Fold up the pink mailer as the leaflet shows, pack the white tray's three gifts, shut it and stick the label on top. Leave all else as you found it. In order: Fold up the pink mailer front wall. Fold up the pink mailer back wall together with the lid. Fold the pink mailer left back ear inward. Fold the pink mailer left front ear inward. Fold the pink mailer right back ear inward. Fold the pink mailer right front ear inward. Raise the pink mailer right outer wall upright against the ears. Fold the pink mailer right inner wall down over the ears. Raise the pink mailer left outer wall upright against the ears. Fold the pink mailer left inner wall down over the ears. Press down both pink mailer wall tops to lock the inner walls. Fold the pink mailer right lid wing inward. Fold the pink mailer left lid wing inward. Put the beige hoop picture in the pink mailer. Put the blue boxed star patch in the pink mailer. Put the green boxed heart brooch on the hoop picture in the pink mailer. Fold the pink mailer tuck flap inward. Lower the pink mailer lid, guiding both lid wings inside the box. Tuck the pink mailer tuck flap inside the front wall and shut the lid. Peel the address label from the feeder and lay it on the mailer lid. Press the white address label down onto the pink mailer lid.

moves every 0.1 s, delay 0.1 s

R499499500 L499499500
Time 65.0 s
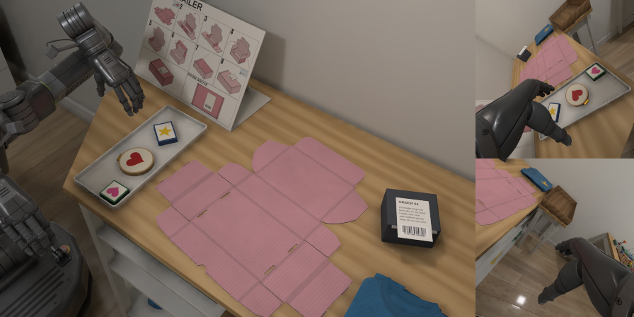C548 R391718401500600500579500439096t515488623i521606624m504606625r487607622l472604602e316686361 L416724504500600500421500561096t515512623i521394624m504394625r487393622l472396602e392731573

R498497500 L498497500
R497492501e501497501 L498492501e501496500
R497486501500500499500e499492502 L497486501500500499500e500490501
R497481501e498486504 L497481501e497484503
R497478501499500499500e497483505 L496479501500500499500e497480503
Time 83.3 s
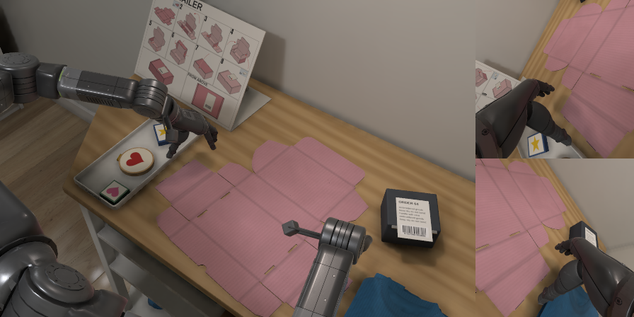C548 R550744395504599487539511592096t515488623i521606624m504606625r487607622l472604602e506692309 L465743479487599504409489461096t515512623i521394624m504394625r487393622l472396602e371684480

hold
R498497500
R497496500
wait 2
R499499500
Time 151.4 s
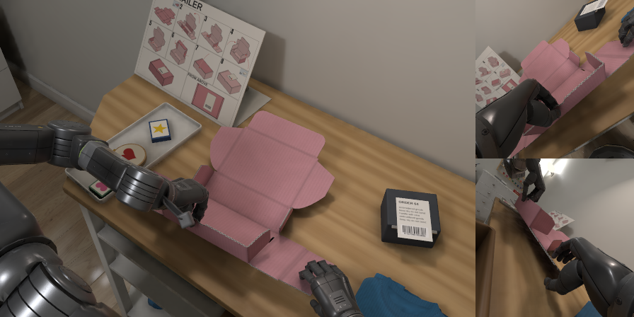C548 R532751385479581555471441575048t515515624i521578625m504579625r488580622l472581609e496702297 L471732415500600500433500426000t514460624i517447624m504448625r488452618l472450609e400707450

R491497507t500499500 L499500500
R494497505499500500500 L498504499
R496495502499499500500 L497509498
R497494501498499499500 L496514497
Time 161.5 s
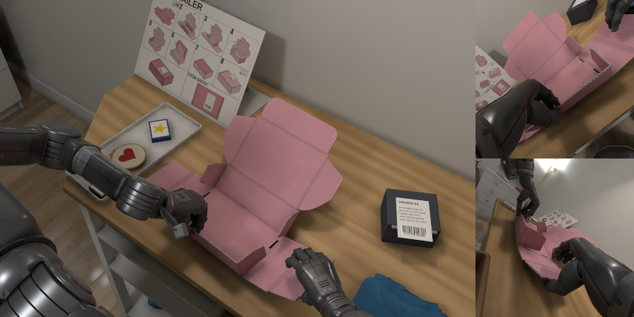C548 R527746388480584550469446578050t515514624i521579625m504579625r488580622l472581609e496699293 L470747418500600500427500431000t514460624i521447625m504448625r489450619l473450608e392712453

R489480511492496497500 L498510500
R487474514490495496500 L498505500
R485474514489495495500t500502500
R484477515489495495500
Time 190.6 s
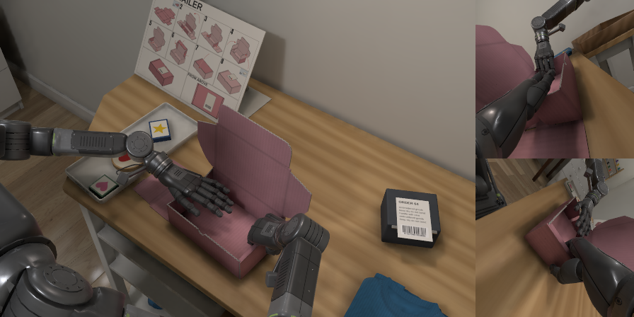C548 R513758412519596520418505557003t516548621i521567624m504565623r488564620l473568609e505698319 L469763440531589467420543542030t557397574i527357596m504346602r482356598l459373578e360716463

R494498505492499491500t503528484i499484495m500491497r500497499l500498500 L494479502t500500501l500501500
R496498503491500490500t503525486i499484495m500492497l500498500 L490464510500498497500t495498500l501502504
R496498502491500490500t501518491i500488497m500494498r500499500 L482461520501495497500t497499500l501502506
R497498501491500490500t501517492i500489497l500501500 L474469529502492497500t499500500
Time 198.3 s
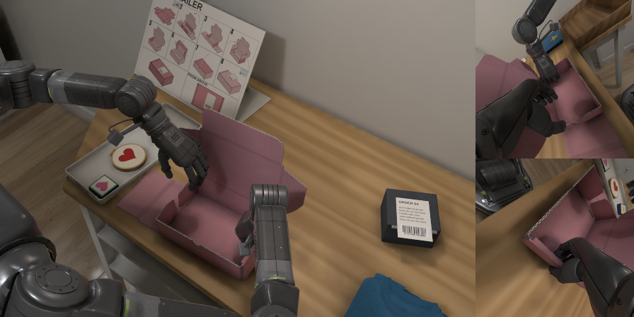C548 R511757414546589497423541549006t516546623i521566624m504566623r488563621l473565609e507695330 L464729440497600502414496551049t515486624i521421626m504421625r487420622l473418609e373687478

L507500493502502503500
L501499498
L493499507499500498500
L484500515497500495500
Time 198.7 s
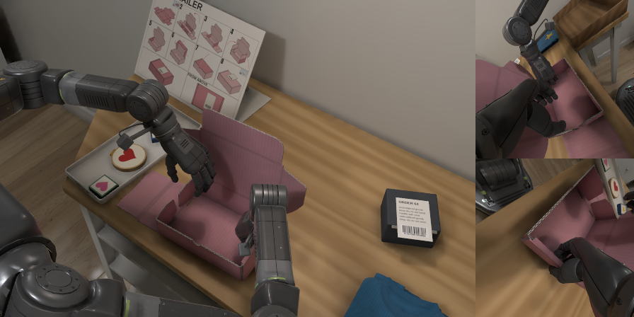C548 R511757414546589497423541549006t516546623i521566624m504566623r488563621l473565609e507695330 L464729439496600503415495553049t515485624i521421626m504421625r487420622l473418609e376687478

L475501523495500493500
L469501528495500492500
Rt504534479m500489497l500501500 L467505530496500494500
L467510530497500496500e455500504
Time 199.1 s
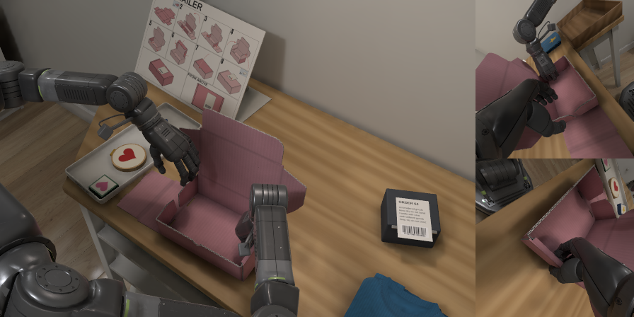C548 R511757414546589497423541549006t516545623i521566624m504566623r488563621l473566609e507695330 L453730450505600497415506553049t515486624i521421626m504421625r487420622l473418609e357689480

L469512528
L471511527500500501500
L483496516502500503500
L496480504502500504500
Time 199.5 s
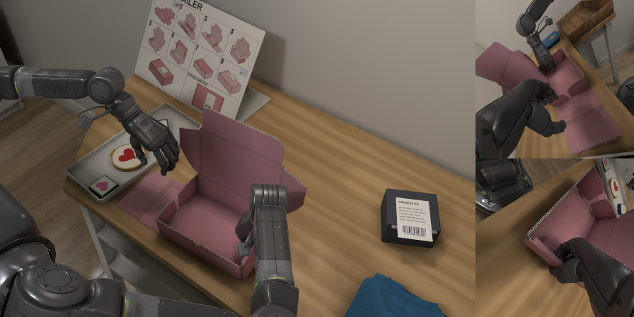C548 R511757414546589497423541549006t516545623i521566624m504566623r488563621l473566609e507695330 L443733458505600497415505553049t515486624i521421626m504421625r487420622l473418609e345688481

R501507499498501497500 L507474495502500504500
L511481491502500503500
L509490493
hold
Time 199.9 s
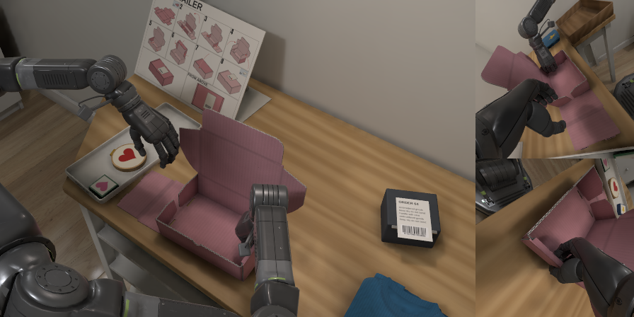C548 R511757414546589497423541550006t516545623i521566624m504566623r488563621l473566609e507695330 L446725456501600500415501553049t515486624i521421626m504421625r487420622l473418609e351685482

L500499500500500501500
Rt503534479l500499500
hold
R501505500497501497500 L499501502499499498500
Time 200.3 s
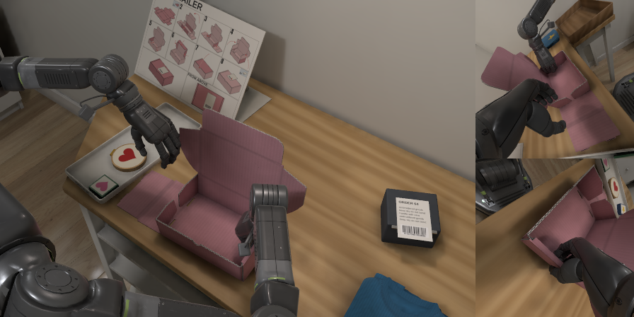C548 R511757414546589497423541550006t516545623i521566624m504566623r488563621l473566609e507695330 L446725456500600500415500553049t515486624i521421626m504421625r487420622l473418609e351684482

R500502501496501498500 L496503506499496496500
R501498503494502499500 L492505511498493493500
R502496505490504502500 L489507514497491491500
R504494505487505504500t503533480m501488496r500499499l500501500 L487509516496489489500
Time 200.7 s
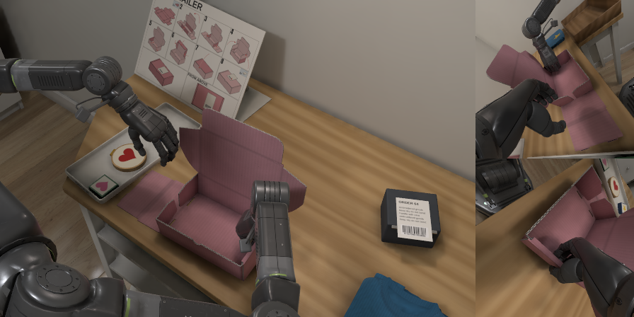C548 R512756415543590492423541549006t516546623i521566624m504566624r488564621l473565609e507695334 L444727459509600498411509546049t515486624i521421626m504421625r487420622l473418609e343686481

R505493504485505506500 L486510516496488488500
R505493503485504506500t503533480i499484495r500496499 L486509515496488488500
R506493504485503507500 L486509515496489488500
R506494504485503507500 L486509515496489488500
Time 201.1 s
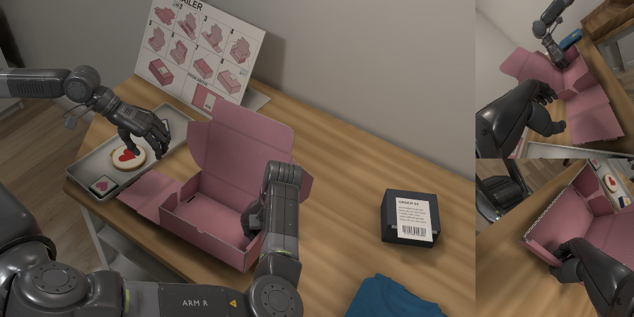C548 R513754416531592475420540545006t515546623i521566624m504567623r488565621l473566609e507693345 L439731466526596495408526530049t515486624i521421626m504421625r487420622l473418609e328688478

R506495504485503507500t503533480r500494498l500499500 L486509515496489488500
R506495503486502506500 L487509514496489489500
R505496502488502504500 L487510514497489489500
R503498501492502502500 L489509513497489490500
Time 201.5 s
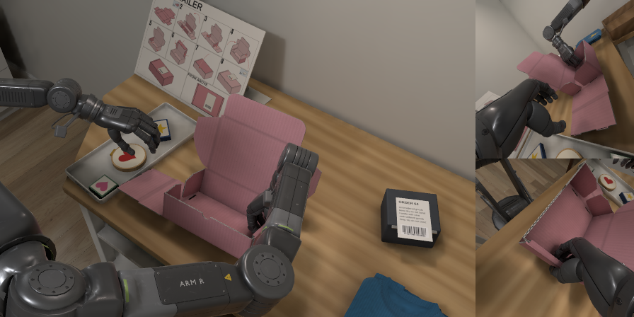C548 R514751418520589459417537541006t515545623i521566624m504567624r487565621l473565609e504691357 L434735473544590496411544512049t515486624i521421626m504421625r487420622l473418609e317688473

R502499499495501500500 L491507510497491491500
L494504506498494494500
hold
hold
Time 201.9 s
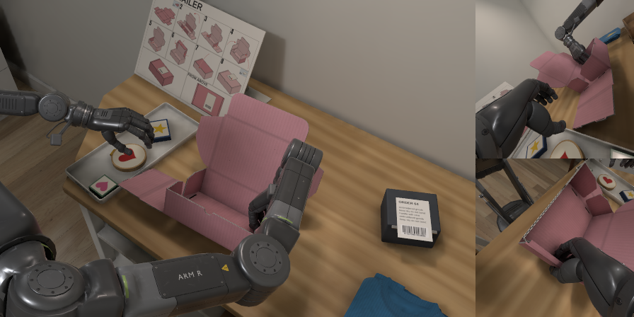C548 R515751418519589458416537541006t515545623i521566624m504567624r487565621l473565609e503690360 L432737475550586497414550504049t515486624i521421626m504421625r487420622l473418609e312689470

hold
Rt503533480i500485495m501487495r501495499l500501500 L500499499
hold
L500499499e500503498
Le499511494
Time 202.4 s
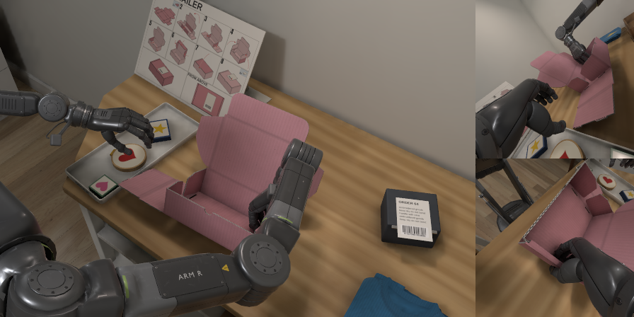C548 R515751418519589458417537541006t515546623i522566624m504567623r488565621l473566609e503690360 L432737475550586497414550504049t515486624i521421626m504421625r487420622l473418609e312689470

Le498518490
Le498524487
Le499525485
Le501527483
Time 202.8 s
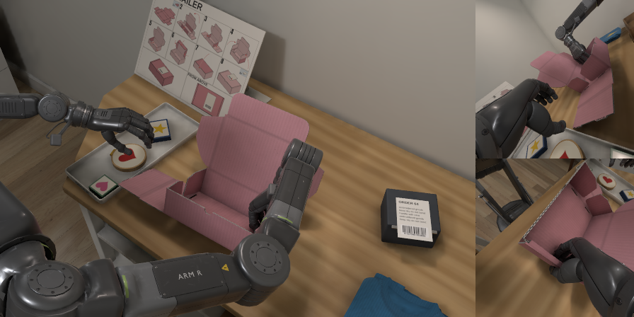C548 R515751418519589458417537541006t515545623i522566624m504567623r488565621l473566609e503690360 L432737475550586497414550504049t515486624i521421626m504421625r487420622l473418609e312698465

Le503528482
Le505530480
Le507532478
Le510533476
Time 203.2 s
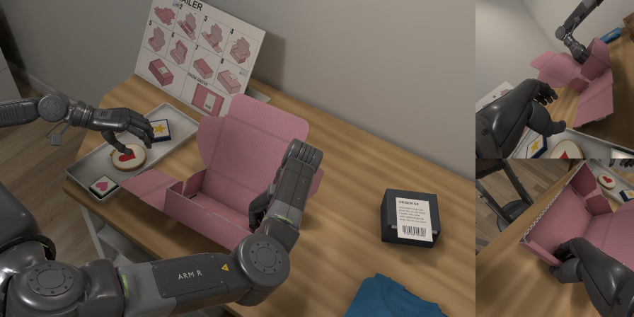C548 R515751418519589458417537541006t515546623i522566624m504567623r488565621l473566609e503690360 L432737475550586497414550504049t515486624i521421626m504421625r487420622l473418609e313710457

Le513533475
Le517532473
Le521532471
Rt503532481i499486496m500486494l500499500 Le520526475
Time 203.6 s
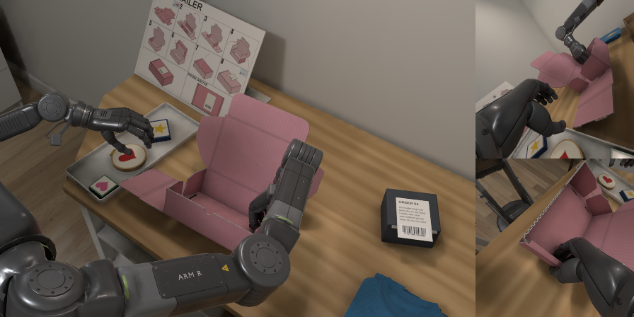C548 R515751418519589458417537541006t515546623i522566624m504567623r488565621l473566609e503690360 L432737475550586497414550504049t515486624i521421626m504421625r487420622l473418609e320723446

hold
hold
hold
L497502493500500499500
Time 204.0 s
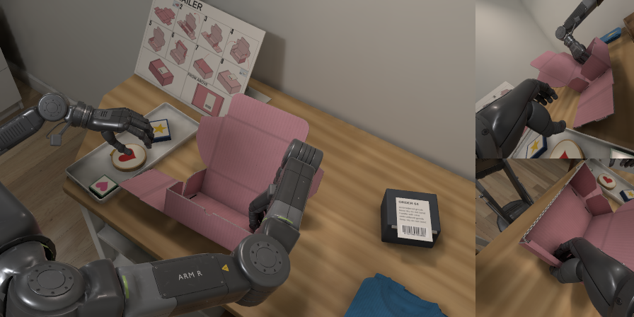C548 R515751417519589458417537541006t515545623i521566624m504567623r488565621l473565609e503690360 L432737475550587497414550504049t515486624i521421626m504421625r487420622l473418609e323726443

L493506485500501498500
L488510478500501496500
L487513475500501495500
L488517474500501495500
